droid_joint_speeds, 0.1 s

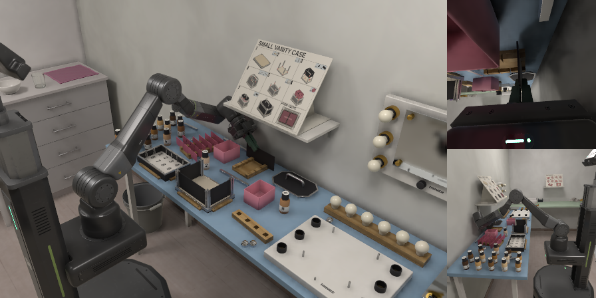R joints -5 59 59 -54 79 117, 716 -164 72, -4 -80 -60, 100 -5 0, 2. Torso joints 245. Base. Camera -386 -1127 908, 60 63 -50, 73 -69 0

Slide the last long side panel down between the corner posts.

[-0.02, -0.12, -0.04, 0.03, 0.11, -0.12, 1.00, 0.000, 0.000, 0.000, 0.00]
